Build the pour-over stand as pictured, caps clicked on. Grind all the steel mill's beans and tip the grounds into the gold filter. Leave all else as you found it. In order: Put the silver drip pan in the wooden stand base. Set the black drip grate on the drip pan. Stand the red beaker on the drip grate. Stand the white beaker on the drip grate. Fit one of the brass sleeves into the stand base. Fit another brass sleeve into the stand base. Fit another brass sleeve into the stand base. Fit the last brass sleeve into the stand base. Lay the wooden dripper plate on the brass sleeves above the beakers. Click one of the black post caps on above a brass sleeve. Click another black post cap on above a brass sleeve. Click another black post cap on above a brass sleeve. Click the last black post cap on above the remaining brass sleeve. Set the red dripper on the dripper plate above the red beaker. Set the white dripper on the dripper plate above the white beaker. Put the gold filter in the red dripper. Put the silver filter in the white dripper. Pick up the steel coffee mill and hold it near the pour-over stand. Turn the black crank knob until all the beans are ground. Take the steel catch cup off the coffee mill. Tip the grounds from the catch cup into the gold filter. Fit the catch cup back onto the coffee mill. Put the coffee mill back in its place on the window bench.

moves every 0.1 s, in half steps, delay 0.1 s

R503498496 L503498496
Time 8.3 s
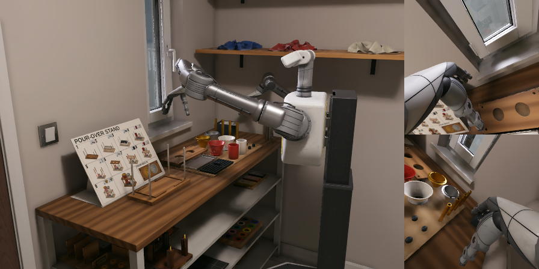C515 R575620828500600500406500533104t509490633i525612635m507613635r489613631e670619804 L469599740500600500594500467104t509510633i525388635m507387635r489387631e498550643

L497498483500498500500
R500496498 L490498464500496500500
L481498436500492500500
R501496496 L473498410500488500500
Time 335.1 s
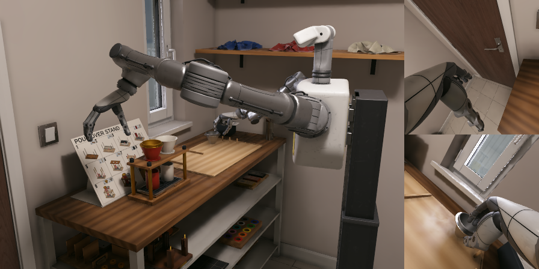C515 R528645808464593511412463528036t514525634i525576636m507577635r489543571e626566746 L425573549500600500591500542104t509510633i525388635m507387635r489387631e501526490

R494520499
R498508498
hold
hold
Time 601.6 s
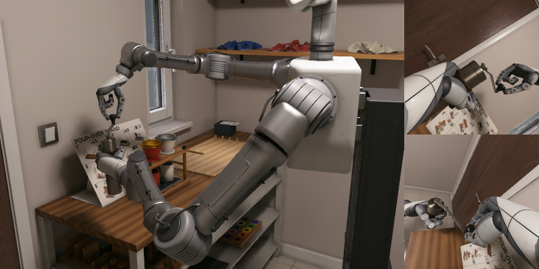C515 R421566585508600496407506463008t516534634i516568635m507548570r489545562e519530636 L424590566497483598599510505000t518459621i522454600m506467592r491472580e489602440

R583496492t501518494r500502499 Lt510454476
R622490467t501518494 Lt510453475
R642486432t501517495e548492541 Lt509456478
R629486389t501517495 Lt509455477
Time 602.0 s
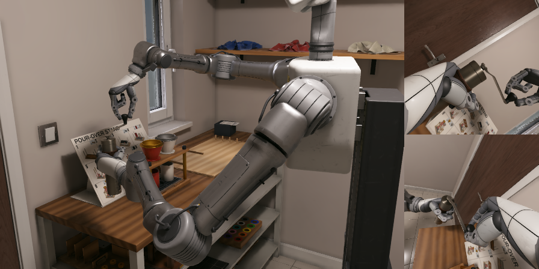C515 R440565580507600496407505463008t516534634i516569635m507549567r489547560e530530647 L424590566498483598599510504000t518459621i522454599m506467591r491472580e489602440

R594488356500500498500t500517495 Lt510454476
R550492332t500517494i503480493 Lt510453475
R505494324t500517494 Lt509457479
R459496330t500517494 Lt509455478
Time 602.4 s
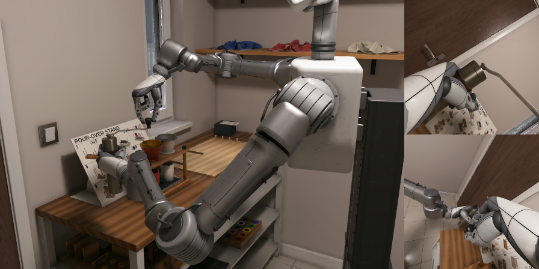C515 R456564555507600496407505464008t516535634i516569636m507549567r489547560e523529641 L424590566498483598599510504000t518459621i522454599m506467591r491472580e489602440

R421498348t500517494e404492363 Lt510454476
R386500376t500517494e420488358 Lt510453475
R357502412t500518495i503481494 Lt509456478
R337504457t500519494i503482494 Lt509455477
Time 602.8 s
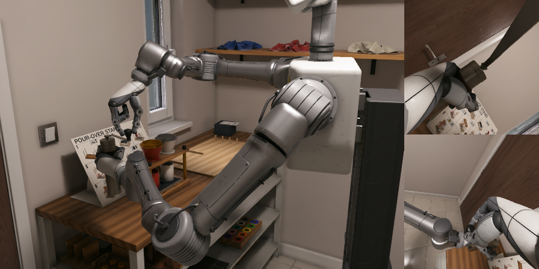C515 R441565524509600497407507463009t516533634i516568635m507549567r489547560e503527613 L424590566498483598600509504000t518459621i522454599m506467591r491472580e488601439

R336506499t501519494 Lt510454476
R354508543t501520494 Lt510453475
R372506571t501520494i503484494 Lt509457479
R404504585t501520494e489492433 Lt509455478
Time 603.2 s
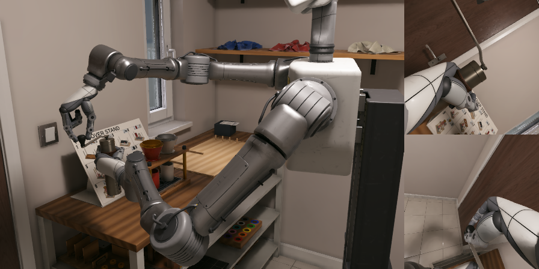C515 R409567520510599496408508463009t516532634i517567635m507549567r489547560e496527589 L423590565498483599600509503000t518459621i522454600m506467591r491472580e487601439

R441502583t501520494 Lt510454476
R461500582t500520494i502484495 Lt510453475
R465502581t501520494 Lt509456478
R478502600t501520494 Lt509455477
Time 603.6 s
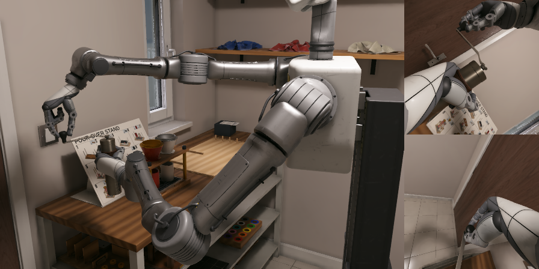C515 R391568539508600496407506463009t516533634i517567635m507549567r489547560e494525577 L424590566498483599600509503000t518459621i522454600m506467591r491472580e488601440

R500502636t501520494e503514553 Lt510454476
R527498655t501521493e517530625 Lt510453475e497504504
R555496640t501520493 Lt509457478
R571492616t501519494 Lt509455478m499489465
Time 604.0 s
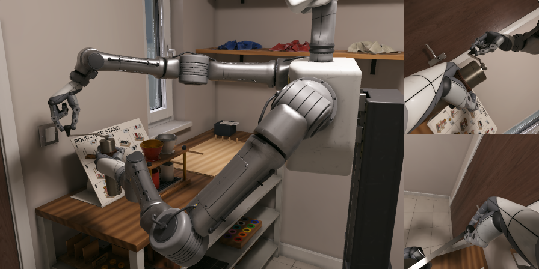C515 R391569564508600496407506463009t516533634i517567635m507549567r489547560e498530600 L424590566499483599600509503000t518459621i522454600m506467591r491472580e487600439

R591492593t500519494 Lt510454477
R618490578t500518494i503482494 Lt510453475
R646488558t500518494e597524643 Lt509456478
R666486525t500518494e602512626 Lt510455477
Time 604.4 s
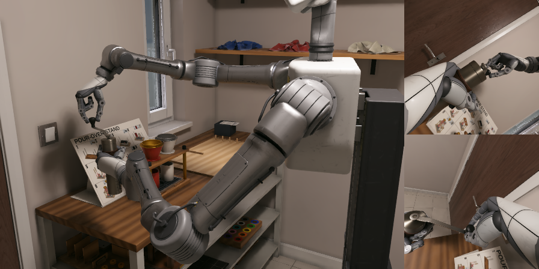C515 R411567583506600496407504463008t516534634i516568636m507549567r489547560e515536631 L424590566498484599599510503000t518459621i522454600m506467591r491472580e488601439

R673486486t500518494 Lt510454476
R665488438t500518494 Lt510453475r501483471
R642486397t500518494 Lt509456478m500489465
R608486359t500518494 Lt509455478
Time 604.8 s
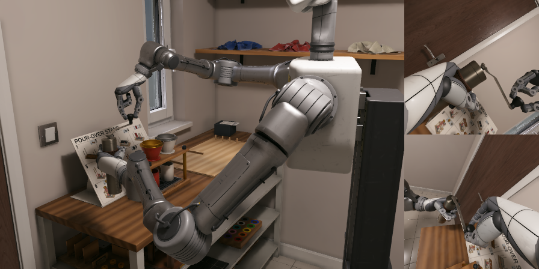C515 R441565580505600496407504464008t516534634i516568636m507549567r489547560e528537645 L424590567498483599599510504000t518459621i522454599m506467591r491472580e489602440

R567490337t500517494i503481493 Lt510454477
R521492325t500517495 Lt510453475
R478494327t500517494 Lt509456478
R435496340t499518494 Lt510455477
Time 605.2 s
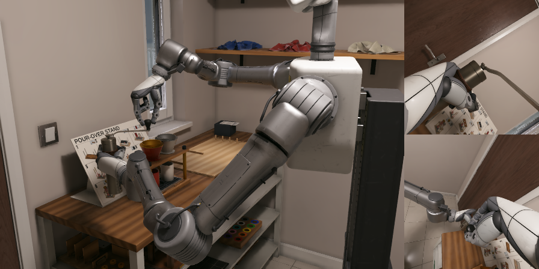C515 R455564545507600496407505463008t516534634i516568635m507549567r489547560e513537628 L424590566497483598599509504000t518459621i522454599m506467591r491472580e488601440

R398500364t499518494e419482362 Lt510454476
R365502401t500518494 Lt510453475
R344504440t500519494i503482494 Lt509456478
R333508489t500519494 Lt509455478
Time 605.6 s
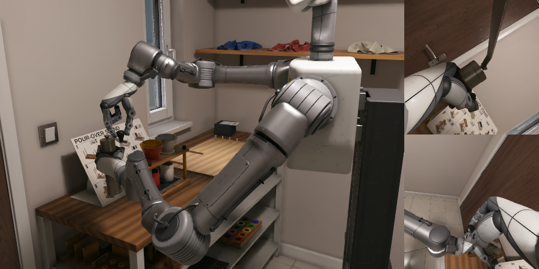C515 R432565519509600497407508463009t516533634i516568635m507549567r489547560e498533600 L424590565498483599600509504000t518459621i522454599m506467591r491472580e488601439

R340510531t500519494e477470402 Lt510454476e500502510
R368506568t500519494e486468429 Lt510453475
R393502591t500519494e490476431 Lt509456478e501502508
R423502590t500520494i503484494 Lt509455477
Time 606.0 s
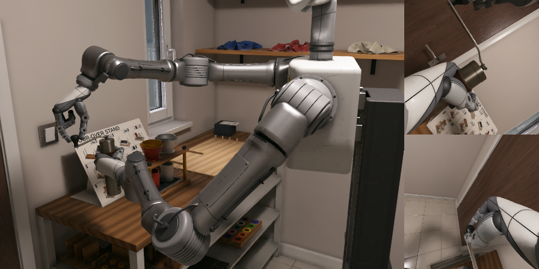C515 R401567526510599496408508463009t516532634i517567635m507549567r489547560e495527582 L423590566498483599600509503000t518459621i522454600m506467591r491472580e489601440

R459500574t500519494 Lt510454476
R481498560t500520494 Lt510453475
R490498559t500520494i502484495 Lt509457478
R492500559t500520494 Lt509455478
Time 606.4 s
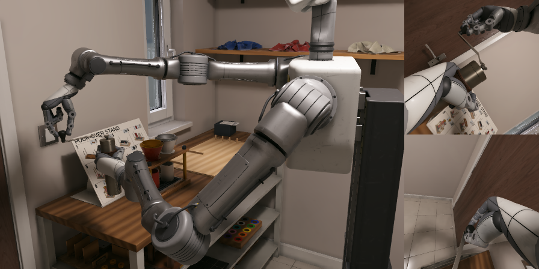C515 R391568540508600496407506463009t516532634i517567635m507549567r489547560e494526579 L424590566498483599600509503000t518459621i522454600m506467591r491472580e488601439

R490502557t500520494 Lt510454477
R494500556t500520494e497474426 Lt510453475
R505496552t500520494e499486504 Lt509456478m499489465
R517492552t500521494i502486495e503506578 Lt509455477
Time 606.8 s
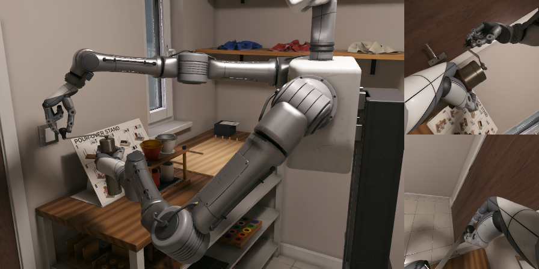C515 R388569550509600496407506463009t515531634i517565635m507549567r489547560e494523572 L423590566499483599600508503000t518459621i522454600m506467591r491472580e488600439

R526496561t500521493e508518595 Lt510454476
R527498564t500523493e507516566 Lt510453475
R524496557t500521493 Lt509456478
R522496551t500520494 Lt509455477
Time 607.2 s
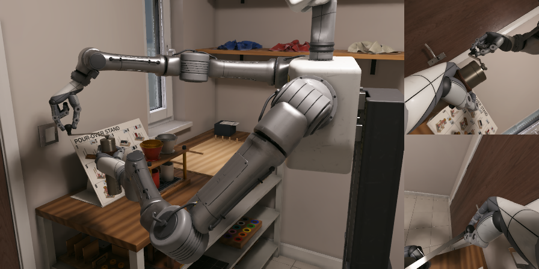C515 R390569562507600496407505463009t516533634i517567635m507549567r489547560e497526593 L424590567499484599600509502000t518459621i522454600m506467591r491472580e487600439

R529494554t500519494i503484494 Lt510454476
R560494574t500519494 Lt510453475
R591492595t500520494 Lt509457479
R624490593t500519494 Lt509455478m500489465
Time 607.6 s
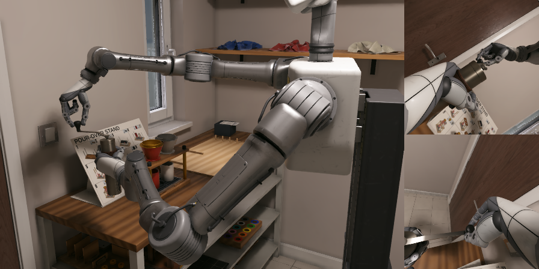C515 R398568574507600497407505463008t516533634i517567635m507549567r489547560e505528616 L424590566499484599600509503000t518459621i522454600m506467591r491472580e487601439

R654486570t499519494i502483494 Lt510454476
R672484524t499518494i502482494e607500629 Lt510453475
R678484479t500517495e598490599 Lt509456478
R663484429t499517495 Lt509455477r500483471
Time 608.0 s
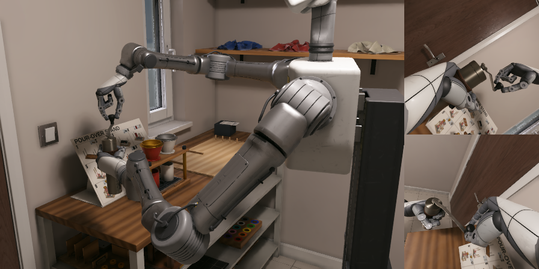C515 R424566586506600496407504464008t516535634i516569635m507549567r489547560e522530639 L424590567498484599599510503000t518459621i522454599m506467591r491472580e488601439

R639488391t499517495 Lt510454476
R602488358t499517494 Lt510453475
R565490337t499517494 Lt509457479
R518492329t499517494i503480493 Lt509455478
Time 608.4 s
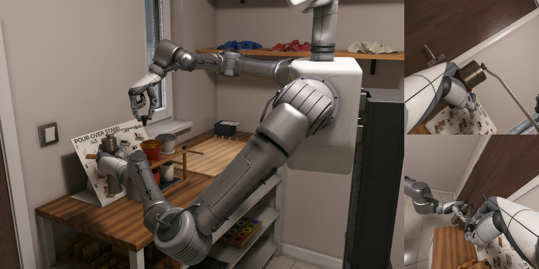C515 R453564566506600496407504464008t516535634i516569635m507549567r489547560e529528646 L424590566498483598599510504000t518459621i522454599m506467591r491472580e489602440

R476494327t499517495 Lt510454476
R433496342t499517494 Lt510453475
R394498365t499517494e414494357 Lt509456478
R365502403t499518494i503481494e434494367 Lt509455477
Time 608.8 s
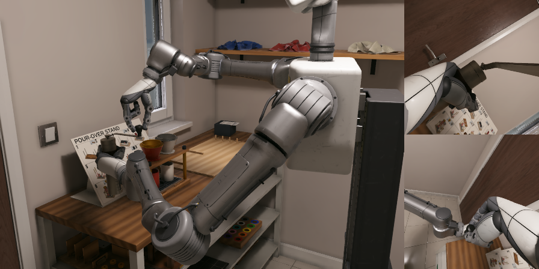C515 R446564528508600497407507463008t516534634i516568635m507549567r489547560e504527615 L424590566497483599600509504000t518459621i522454599m506467591r491472580e488601439

R341504444t499519494i503482494e448496369 Lt510454476
R341508492t499519494e465500390 Lt510453475
R350506534t499519494i503483494 Lt509457479e500504510
R369506564t499519494e482498416 Lt509455478
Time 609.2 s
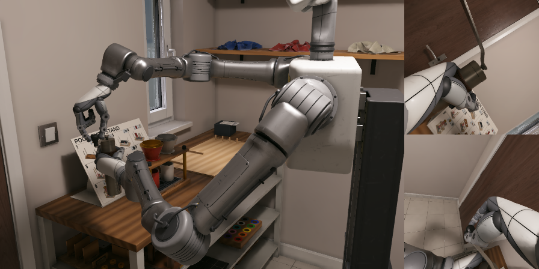C515 R414566519510599497408508463009t516533634i517567635m507549567r489547560e496526590 L423590565498483599600509504000t518459621i522454600m506467591r491472580e488600439

R400506582t499519494e489498435 Lt510454476
R423500592t499520494i502484495e492494442 Lt510453475
R441500603t499520494 Lt509456478
R463500631t500520494i503484495 Lt509455477
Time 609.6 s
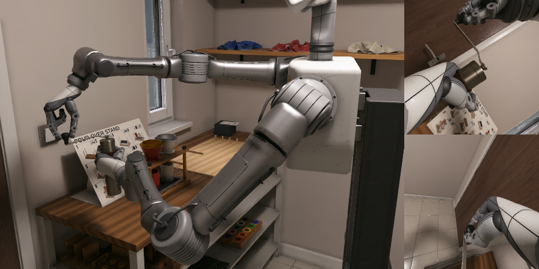C515 R393568535509600496407507463009t516532634i517566635m507549567r489547560e494524578 L423590566498483599600509503000t518459621i522454600m506467591r491472580e488601439

R487504652t500520494 Lt510454476
R514502641t500521493 Lt510453475
R537498612t500521493 Lt509457479
R548496594t500521493 Lt509455478
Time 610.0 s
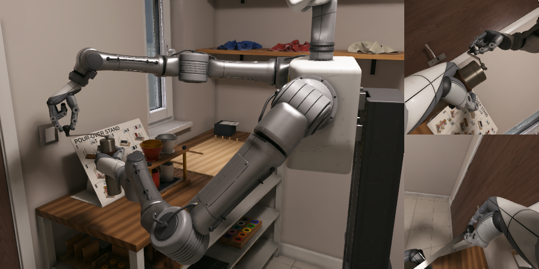C515 R389569559508600496407506463009t516532634i518566635m507549567r489547560e496525588 L423590566499483599600509503000t518459621i522454600m506467591r491472580e488600439

R560494588t500520494 Lt510454476m499489465
R587492582t500519494 Lt510453475
R614490579t500519494 Lt509456478
R622490558t500519494i502483494 Lt509455477
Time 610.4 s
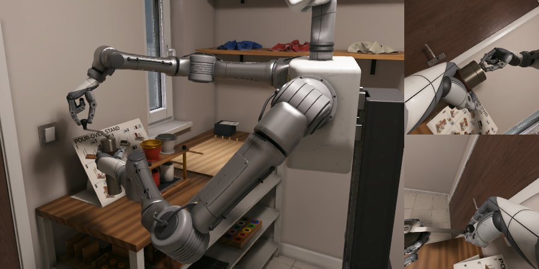C515 R404568579506600496407505463008t516534634i518567635m507549567r489547560e509530624 L424590566498484599599510503000t518459621i522454600m506467591r491472580e488601439

R611492530t500519494e568502589 Lt510454476
R574494509t499518494 Lt510453475
R533498498t499518494 Lt509457479m500489465
Rt499518494 Lt509455478r501483472
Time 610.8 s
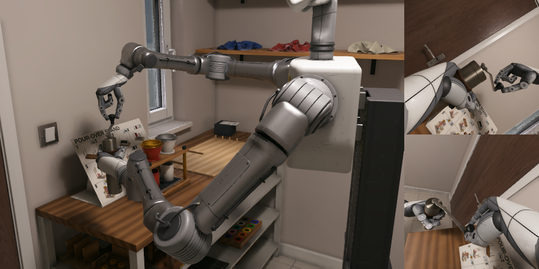C515 R422566585506600496407504463008t516534634i517568635m507549567r489547560e520530637 L425590567498483599599510504000t518459621i522454599m506467591r491472580e489602440

Rt499518494 Lt510454477
Rt499518494i502482494 Lt510453475
Rt499518494 Lt509456478
Rt499518494 Lt510455477
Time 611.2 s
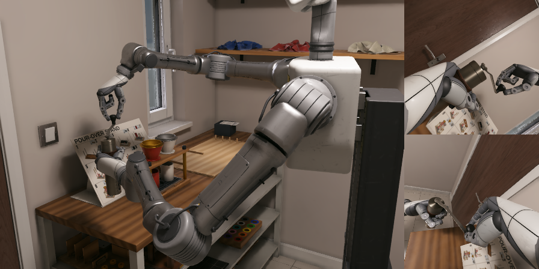C515 R421567585507600496407505463008t516534634i517568635m507549567r489547560e519530637 L424590566498483598599510504000t518459621i522454600m506467591r491472580e489602440

Rt500518494 Lt510454476
Rt499518494 Lt510453475
Rt499518494 Lt509456478
Rt500509497i502491497 Lt509455478
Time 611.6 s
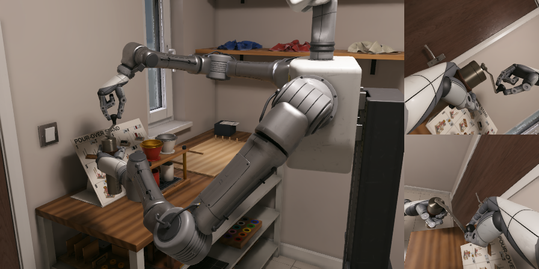C515 R422567585507600496407505463008t516534634i517568635m507549567r489547560e520530637 L424590566498483599599510504000t518459621i522454599m506467591r491472580e489602440

Rt500501500i500499500 Lt510454477
Rt500499500i500501500 Lt510453475
Lt509456478
Rt500499500 Lt510455477
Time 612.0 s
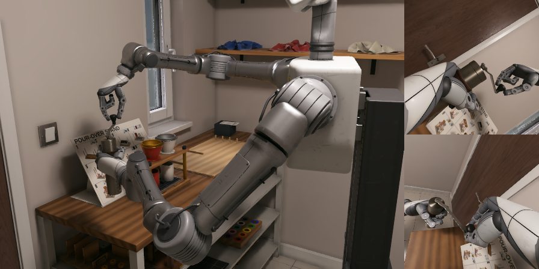C515 R422567585507600496407505463010t516533634i517570636m507549567r489547560e519530637 L424590566498483599599510504000t518459621i522454600m506467591r491472580e489602440

Rt500499500i500500499 Lt510454476
Rt499495500i500504500m500500501 Lt510453475
Rt499494500i500505500m500499506r500498505 Lt509456478r501483471
Rr500497507 Lt509455478
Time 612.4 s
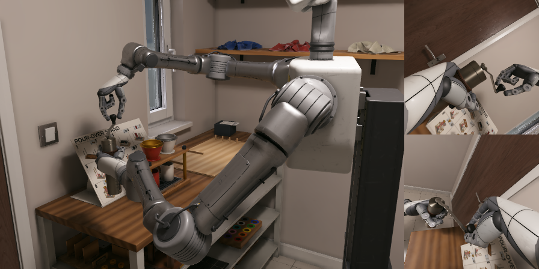C515 R422567585507600496407505463013t515531634i516572635m507549568r489547560e519530637 L424590566497483599599510504000t518459621i522454600m506467591r491472580e489602440

Ri500501500m500500506r500497507 Lt510454477
R502496498i500499500m500500506r500499506 Lt510453475
R500492498m500500502 Lt509456478
R501492496502500500500t501504500i500497500m500499505r500500503 Lt510455477
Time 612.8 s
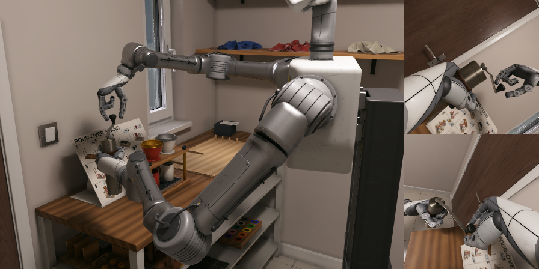C515 R422566585507600496407505463018t515527634i517575636m507547577r489543570e519530637 L424590566497483598599510505000t518459621i522454600m506467591r491472580e489601440

R501494496t501505500i500495500r500500501 Lt510454476
Ri500495500m500500503 Lt510453475
R504498501t501504500i500495500 Lt509456478
Ri500495500 Lt509455478
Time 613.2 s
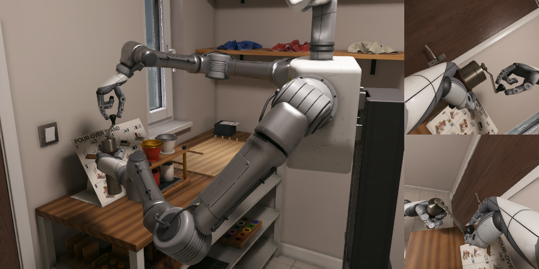C515 R421566584507600497407506463012t515531634i517571636m507547580r489543571e519529636 L424590566497483598599510505000t518459621i522454600m506467591r491472580e489601440

Rt501503500i500499499 Lt510454477
Rt500505499i501493498m500500499r500500499 Lt510453475
Rt501512497i502486496m500500497r500500497 Lt509456478
Rt502517494i503480494m500500496r500500497 Lt510455477
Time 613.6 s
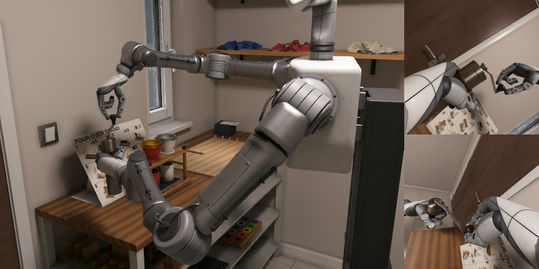C515 R421566585507600497407506463009t516533634i517569635m507547580r489543571e519530636 L424590566497483599599510504000t518459621i522454600m506467591r491472580e489601440

Rt501517494r500500497 Lt510454476
Rt501518494m500500497r500500497 Lt510453475
Rt501518495m500500497r500500497 Lt509456478
Rt501518495m500500497r500500497 Lt509455478
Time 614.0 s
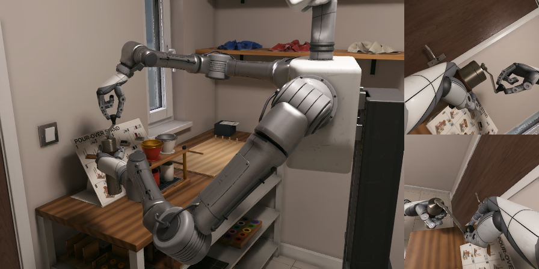C515 R421566585507600497407506463008t516534634i517568635m507547576r489544567e519530636 L424590566497483599599510504000t518459621i522454600m506467591r491472580e489601440

Rt501518495m500500497r500501497 Lt510454477
Rt501518494i502481494m500500497r500501497 Lt510453475
Rt501517494m500500497r500501497 Lt509456478
Rt502517494m500500497r500501498 Lt510455477
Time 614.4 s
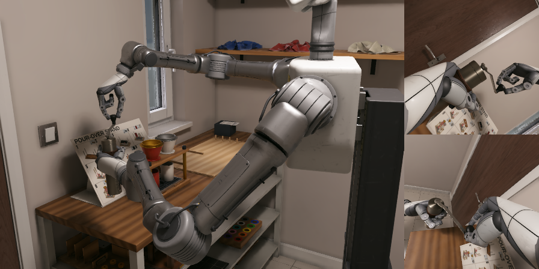C515 R421566585507600497407506463008t516534634i517568636m507547571r489545562e519530636 L424590566497483599599510504000t518459621i522454600m506467591r491472580e489601440

Rt501518494m500501497 Lt510454476
Rt501518494r500502499e490520490 Lt510453475
Rt501518494e487552483 Lt509456478
R502498498t501518494e481576472 Lt509455478
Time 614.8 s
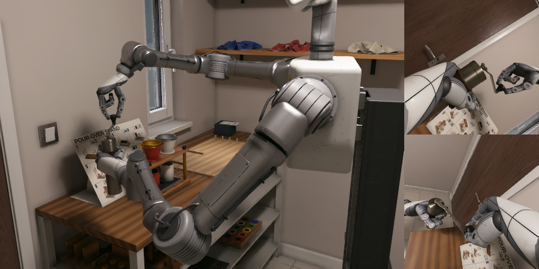C515 R421566585507600497407506463008t516534634i516568636m507548568r489546560e518534635 L424590566497483599599510504000t518459621i522454600m506467591r491472580e489601440

Rt501518494e478580464 Lt510454477
Rt501518494e477576457 Lt510453475
R504498499t501518494e478574451 Lt509456478
Rt501518494e478572443 Lt510455477
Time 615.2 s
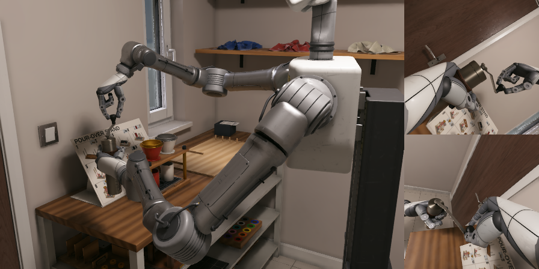C515 R421566584507600496407505463008t516534634i516568636m507548568r489547560e515551628 L424590566497483599599510504000t518459621i522454600m506467591r491472580e488601440

Rt501518494e475562437 Lt510454476
R504498499t501518494e479554435 Lt510453475
R528500501t501518494e495542469 Lt509456478
R563500501t501518494e521538510 Lt509455478
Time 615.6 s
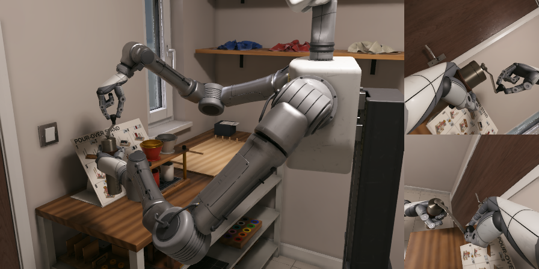C515 R422566584507600496407505463008t516534634i516568636m507548568r489547560e512563618 L424590566497483599599510504000t518459621i522454599m506467591r491472580e489601440

R605494482t501517494e538538535 Lt510454477
R637486451t501517494e552516564 Lt510453475i500498457
R636486406t500517494e539482564 Lt509456478
R614488370t500517495e507466530 Lt510455477
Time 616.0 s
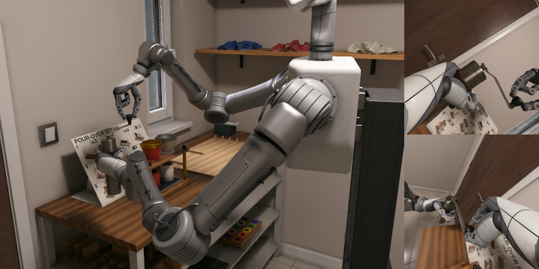C515 R443564578506600497407504464008t516534633i516569636m507548568r489547560e521567629 L424590567498483599599510504000t518459621i522454599m506467591r491472580e489601440

R571492338t500516495e465456480 Lt510454476
R527496324t500516495e435462432 Lt510453475
R478496326t500517494 Lt509456478
R437498337t500518494 Lt509455478i499498457
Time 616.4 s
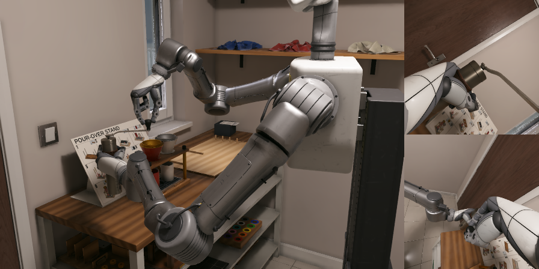C515 R456563550507600498407505464008t516533634i516567636m507548568r489547560e514561623 L424590566498483598599510504000t518459621i522454599m506467591r491472580e489602440

R400502367t501519494i503483494 Lt510454476
R370504398t501519494 Lt510453475
R348508443t501519494 Lt509456478
R334510487497500504500t501519494 Lt509455477
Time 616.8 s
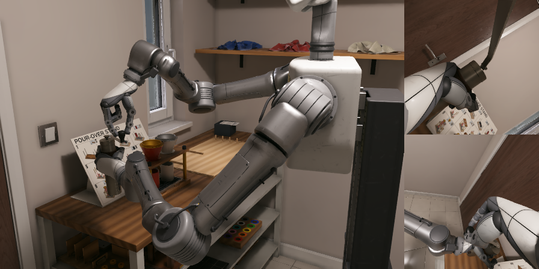C515 R436564521509600498407508463008t516532634i517566635m507548568r489547560e500552597 L424590566498482598600509503000t518459621i522454599m506467591r491472580e488601440

R342510533t501520494 Lt510454476
R362512567t501520494e483436438 Lt510453475
R392510580t501519494e490434452 Lt509457478
R434502576t501519494e495452471 Lt509455478
